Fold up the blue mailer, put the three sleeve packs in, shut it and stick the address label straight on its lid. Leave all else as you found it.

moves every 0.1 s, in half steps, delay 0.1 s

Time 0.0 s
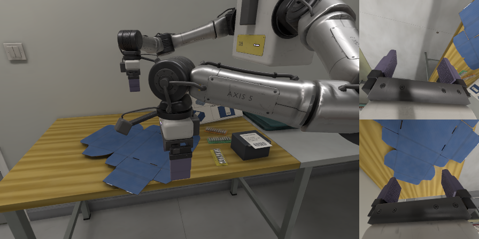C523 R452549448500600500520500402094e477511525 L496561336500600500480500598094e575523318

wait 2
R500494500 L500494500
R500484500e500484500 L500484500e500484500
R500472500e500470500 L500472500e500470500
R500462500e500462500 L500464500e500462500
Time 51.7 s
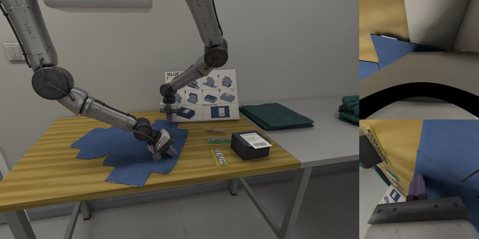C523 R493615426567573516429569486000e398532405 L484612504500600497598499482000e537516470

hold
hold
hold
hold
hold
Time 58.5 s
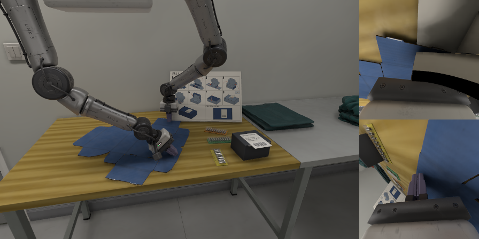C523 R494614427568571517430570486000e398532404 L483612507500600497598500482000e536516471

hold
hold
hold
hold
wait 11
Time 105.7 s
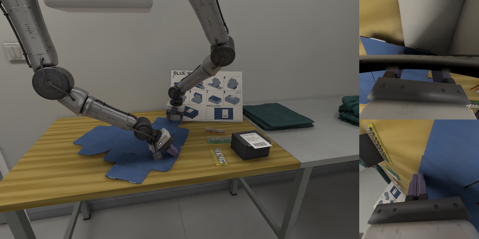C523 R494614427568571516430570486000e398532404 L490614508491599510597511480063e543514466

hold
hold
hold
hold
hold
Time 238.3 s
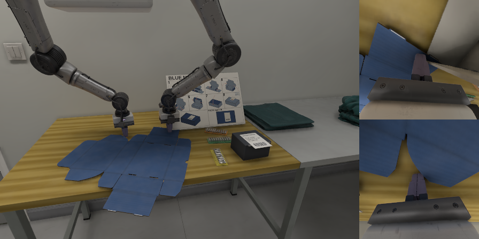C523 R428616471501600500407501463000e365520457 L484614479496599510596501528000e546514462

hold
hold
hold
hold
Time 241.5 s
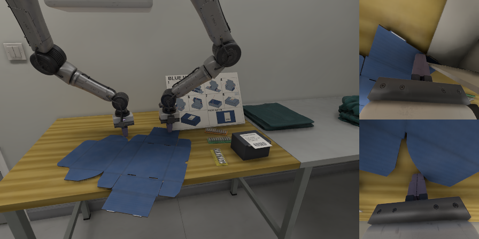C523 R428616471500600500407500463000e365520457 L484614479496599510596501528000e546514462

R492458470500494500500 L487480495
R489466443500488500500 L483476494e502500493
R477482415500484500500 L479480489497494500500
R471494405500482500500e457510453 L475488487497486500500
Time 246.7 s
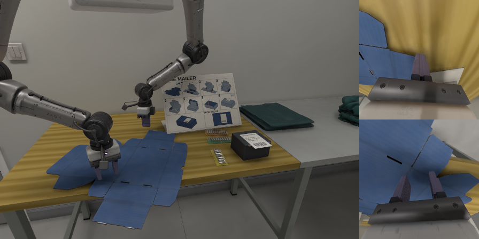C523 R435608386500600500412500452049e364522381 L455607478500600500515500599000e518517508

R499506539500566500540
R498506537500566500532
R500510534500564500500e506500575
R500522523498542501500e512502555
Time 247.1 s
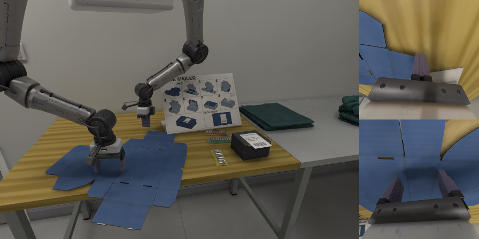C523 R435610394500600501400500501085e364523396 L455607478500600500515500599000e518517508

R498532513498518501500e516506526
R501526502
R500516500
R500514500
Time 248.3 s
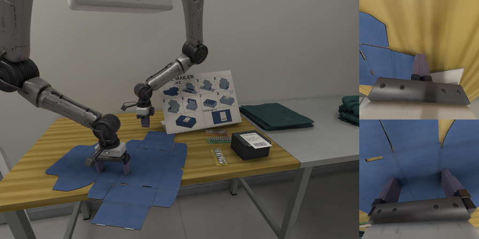C523 R437616399500600499401500515094e369525405 L454607477500600499515501599000e518517508

R523512541
R522512543
R523512545
R522512543
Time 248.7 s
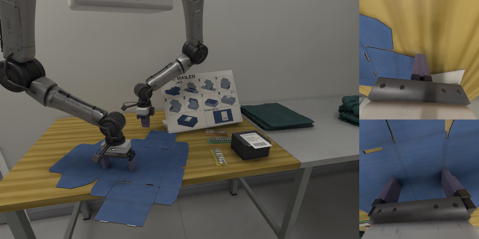C523 R440616405500600499401500516094e371526408 L455607477500600500515500599000e518518508

R521512541
R521512541
R522512543
R517512534
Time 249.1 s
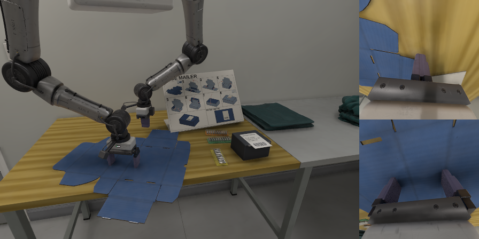C523 R443616410500600499401500516094e374526412 L454607477500600500515500599000e518517508

hold
hold
hold
hold
hold
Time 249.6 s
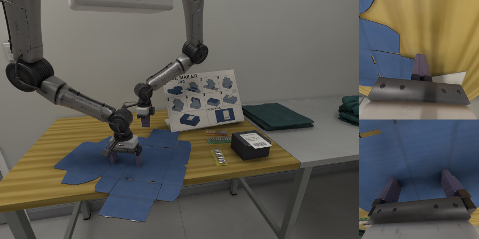C523 R445616412500600500401500516094e376526413 L455607477500600500515500599000e518518508

hold
L505500507
hold
hold
hold
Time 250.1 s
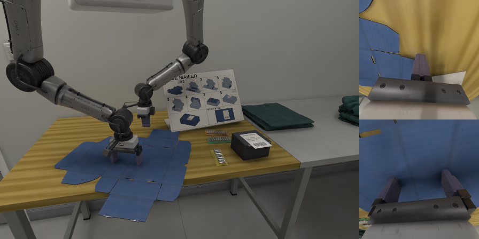C523 R445616412500600500401500516094e376526413 L455607478500600500515500599000e518517508

hold
hold
hold
hold
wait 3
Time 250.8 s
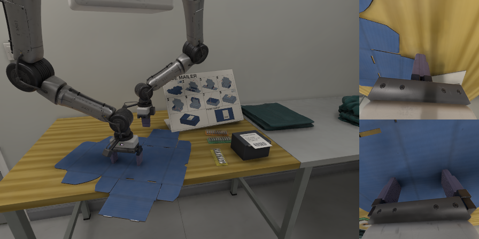C523 R445616412500600500401500515094e376526413 L455607478500600500515500599000e518517508

hold
L501500504
hold
hold
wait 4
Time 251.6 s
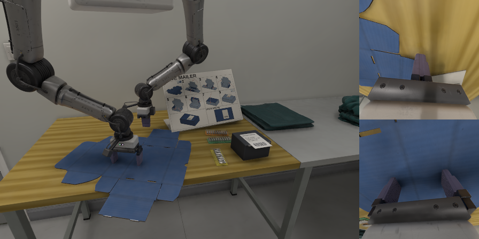C523 R445616413500600500401500515094e376526413 L455607478500600500515500599000e518517508

hold
hold
hold
hold
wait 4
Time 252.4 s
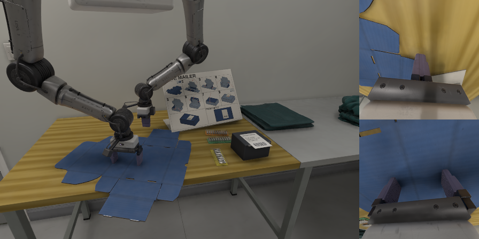C523 R445616413500600500401500515094e376526413 L455607478500600500515500599000e518517508

hold
hold
hold
hold
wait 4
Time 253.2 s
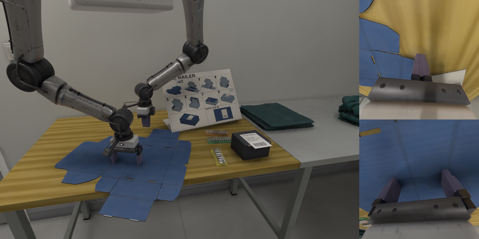C523 R445616413500600500401500515094e376526413 L455607478500600500515500599000e518517508

hold
R499512503510500498500 L492512477500502500500
R500512500522502496500 L484524455
R499514498526502495500 L484536455500502500500
R501516496524504496500 L492542473
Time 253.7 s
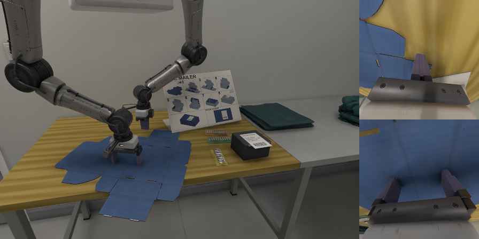C523 R445615413501600507401500516094e375527411 L453609473500600500516500599000e515520504

R501518496516504496500 L499534485
L500518489
R499520496502504499500 L500506487
L498498484
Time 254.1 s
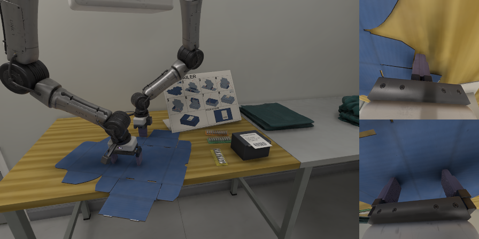C523 R445615413503598518401500516094e374527407 L452616469500600500517500599000e511523499

L499486485
L498470484
L499462479
L498462477
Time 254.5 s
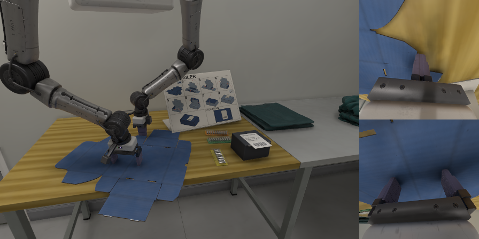C523 R445615413503598518401500516094e374527407 L451613468500600501517499599000e512523499

L497466475
L499476479
L504500505
L507524531
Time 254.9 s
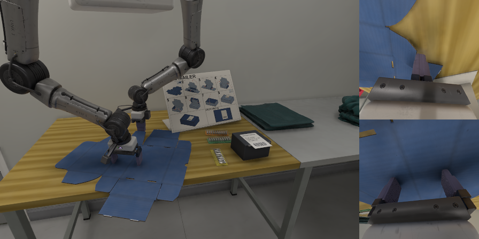C523 R445615413503598518401500516094e374527407 L451606465501600501517499599000e513522501

L507546531
L504554511
L498534484
L497506474
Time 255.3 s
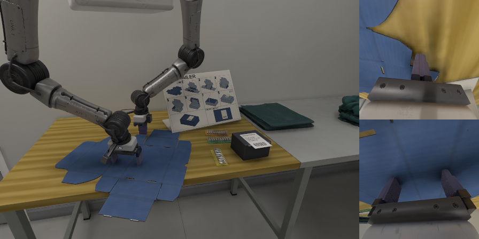C523 R445615413503598518401500516094e374527407 L452615470500600500517500599000e512523500

L497480474
L499462473
L496452461
L494452447
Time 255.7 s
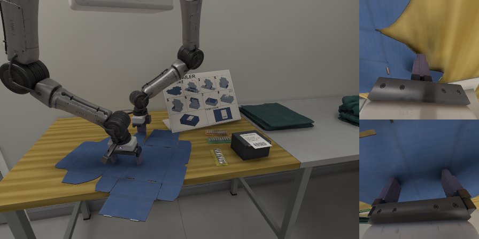C523 R445615413503598518401500516094e374527407 L451612466500600501517499598000e512523499

L491458435
L491468427
L489484429
L490500431
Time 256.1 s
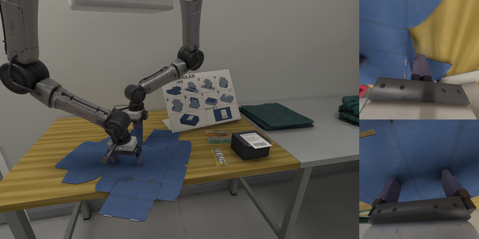C523 R445615413503598518401500516094e374527407 L449602454500600500517500599000e511525497

L490520436
L492538443
L495554462
L497558475
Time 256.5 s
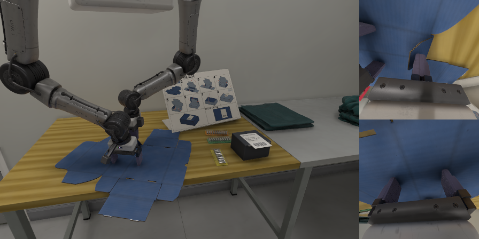C523 R445615413503598518401500516094e374527407 L447606440500600500517500599000e506529487

L500536489
hold
L502504499
hold
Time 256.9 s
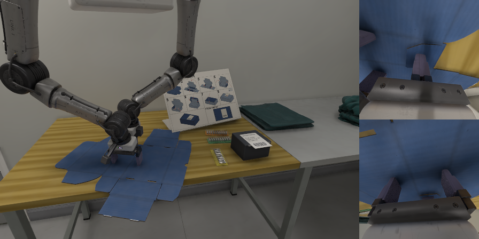C523 R445615413503598518401500516094e374527407 L446614437500600500517500599000e503530482

hold
hold
hold
L502476499
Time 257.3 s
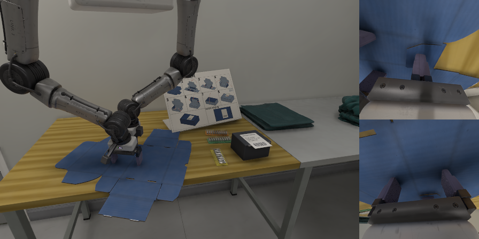C523 R445615413503598518401500516094e374527407 L446614437500600500517500599000e503530482

L503446501
L513424500
L526422495500504500540
L542446500500520500540e555494506
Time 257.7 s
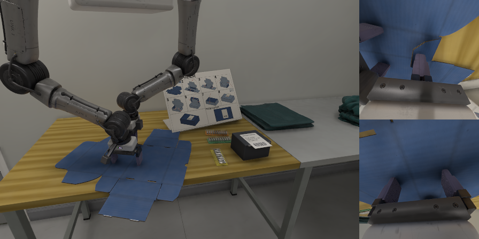C523 R445615413503598518401500516094e374527407 L447604437500600500517500599000e506529486

L554476508500540500540
L565490515500552500540
L567494520500556500540
R499520496 L568500529500556500540
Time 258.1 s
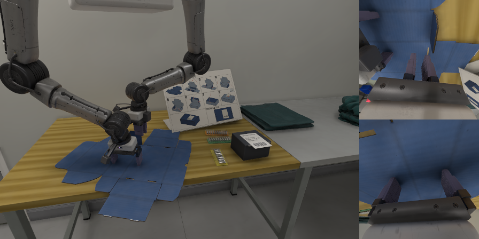C523 R445615413503598518401500516094e374527407 L458596438500600500542500591021e521528486

L567508533500556500540
L567514539500556500540
L567518544500556500540
L566520546500556500537
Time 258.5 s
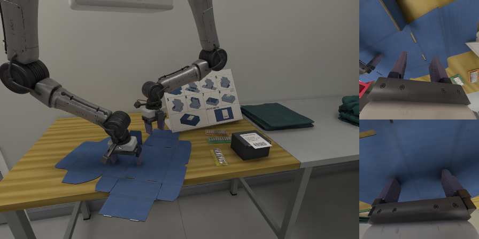C523 R445615413503598518401500516094e374527407 L472598446500600500576500565057e539523485

L566522546500556500500
L566522546500556500500
L565520545500556500500
L562518541500554500500
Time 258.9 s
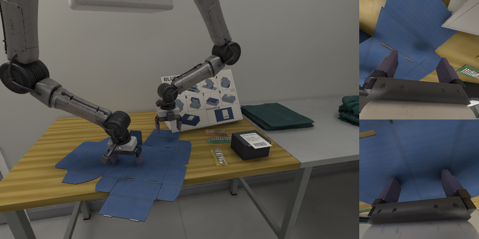C523 R445615413503598518401500516094e374527407 L487602456500600500596500527093e553517484

L554516538500546500500
L532510523502526499500
R499520496 L511504507
L501500497500502500500
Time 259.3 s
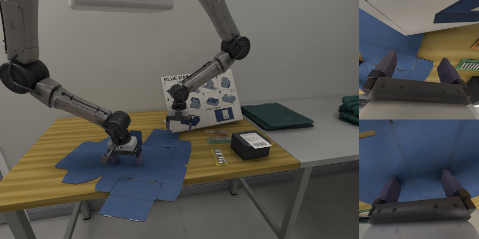C523 R445615413503598518401500517094e374527407 L497605464500600500600500495094e561511484

L502500499
hold
hold
hold
hold
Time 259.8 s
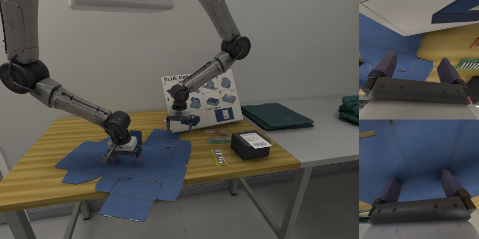C523 R445615413503598518401500517094e374527407 L497606464500600500600500494094e561511483

L499500498
L499500496
L500500494
hold
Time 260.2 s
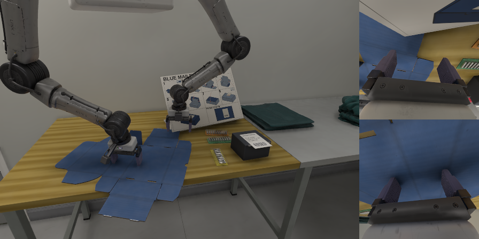C523 R445615413503598518401500517094e374527407 L497606464500600500600500494094e561512483

hold
hold
hold
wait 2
L504514511502486506500
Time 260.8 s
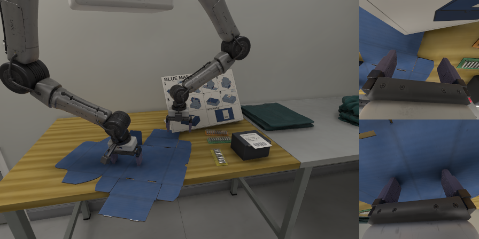C523 R445615413503598518401500517094e374527407 L497606463500600500600500494094e561512483

L507526521504472511500
L509528524505470513500
R499516496500498500460 L506526521505472513500
R497492499492490501460e494498506 L503520525503480509500
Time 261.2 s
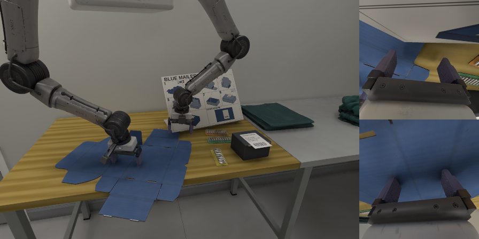C523 R445615413503598518401500517094e374527407 L498611467491600502599508513094e560511485

R497462499483478500460e483492511 L502514523
R500434506477468502500 L498510524501498502500
R498430511475464503460 L497510522
R499446522485456499461 L501506515
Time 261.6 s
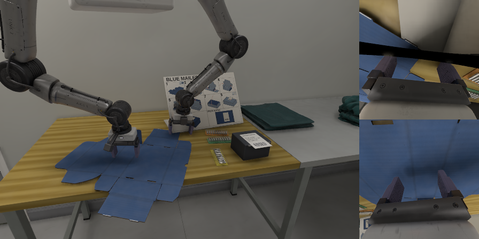C523 R445605413500600505400500499074e371525409 L498614473488599503597511519094e560510488

R499462528496446499500 L499502504
R501474532498440501500
R501480538500440500500
R500484542500442500500
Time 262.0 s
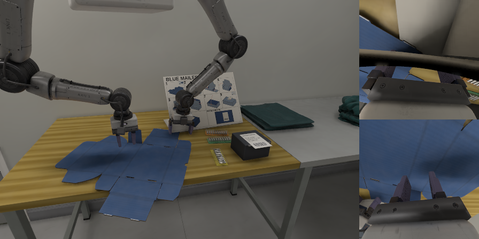C523 R445597420500600500409500459040e369525405 L498614474488599503597511519094e559510489

R502486546500442500500
R503490556502442499500e516508496
R506494564502442499500e521510505
R506496568500442500500
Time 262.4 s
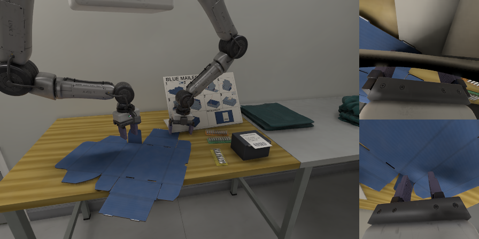C523 R446594431500600500435500424040e371526402 L498614473488599503597511519094e559511489

R506498568500442500500
R507498566500444500500
R506500557500450500500
R504500535500470500500
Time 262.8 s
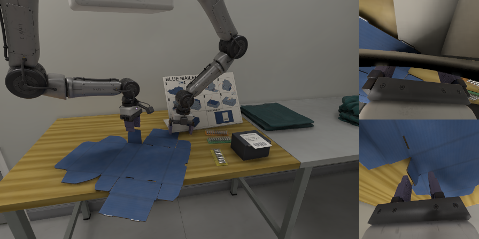C523 R447594445500600500473500404040e378529403 L498614474488599503597511519094e559511489

R502500510501490502500
hold
hold
hold
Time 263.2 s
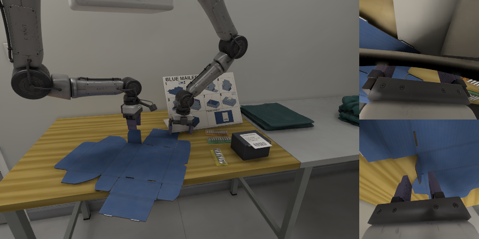C523 R447594448500600500482500402040e381530404 L498614474488599503597511519094e559511489

hold
hold
hold
R498524501500500500490
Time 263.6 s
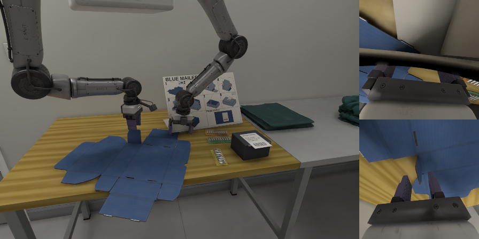C523 R447594448500600500482500402040e381530404 L498614474488599503597511519094e559511489

R496548501
R496560499
R497560497
R499554496501500497483
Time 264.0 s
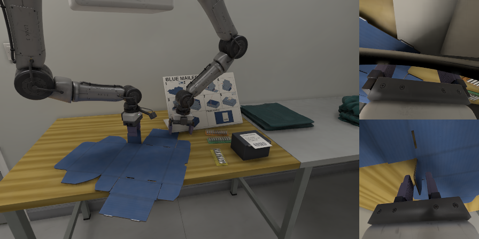C523 R446604448499600500482499402030e383530404 L498614474488599503597511519094e559511489

R499546498
R498534501
R498522501
R500512500
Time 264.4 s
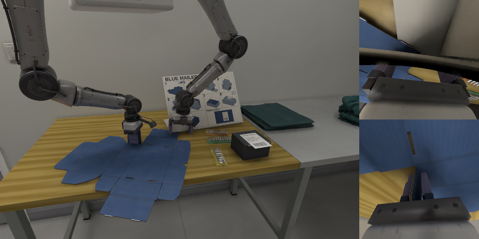C523 R446613448500600500482500402014e386531404 L498614474488599503597511519094e559511489

hold
R499504498500500500486
L500500500
hold
